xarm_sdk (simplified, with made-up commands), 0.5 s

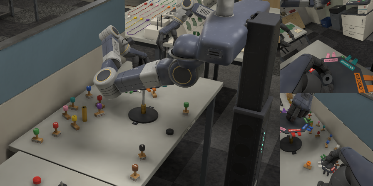R 404 -372 226, -17 20 -97, 77 64 0, 38, tips 15 20 124, 24 73 125, 6 73 125, -10 40 66, -21 39 59. L 385 -70 210, -34 12 -93, 37 93 -2, 17, tips 15 -30 124, 24 -62 125, 5 -62 124, -10 -43 56, -22 -42 51. Base. Camera -366 1414 1005, 41 -78 -47, -89 -46 1
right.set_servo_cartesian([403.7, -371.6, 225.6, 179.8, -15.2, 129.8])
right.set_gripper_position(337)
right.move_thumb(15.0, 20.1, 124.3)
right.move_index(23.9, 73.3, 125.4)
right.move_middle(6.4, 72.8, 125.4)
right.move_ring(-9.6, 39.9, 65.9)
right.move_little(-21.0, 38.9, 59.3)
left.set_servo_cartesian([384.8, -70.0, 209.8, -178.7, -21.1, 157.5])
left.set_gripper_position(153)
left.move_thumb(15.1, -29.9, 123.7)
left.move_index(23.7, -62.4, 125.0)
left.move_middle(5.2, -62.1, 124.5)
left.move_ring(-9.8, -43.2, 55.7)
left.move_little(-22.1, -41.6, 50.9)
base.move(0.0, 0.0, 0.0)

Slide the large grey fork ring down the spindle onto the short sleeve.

right.set_servo_cartesian([403.8, -371.5, 225.6, 179.8, -15.2, 129.8])
right.set_gripper_position(338)
right.move_thumb(14.9, 19.4, 124.3)
right.move_index(24.0, 74.0, 125.0)
right.move_middle(6.4, 72.9, 125.4)
right.move_ring(-9.7, 40.1, 65.5)
right.move_little(-20.7, 38.9, 59.5)
left.set_servo_cartesian([384.1, -70.1, 133.6, -178.6, -21.1, 157.4])
left.set_gripper_position(22)
left.move_thumb(16.2, -44.8, 119.1)
left.move_index(22.4, -55.3, 122.9)
left.move_middle(5.4, -54.8, 121.4)
left.move_ring(-9.9, -43.4, 55.5)
left.move_little(-21.6, -41.1, 51.6)
base.move(-0.2, -0.1, 0.0)
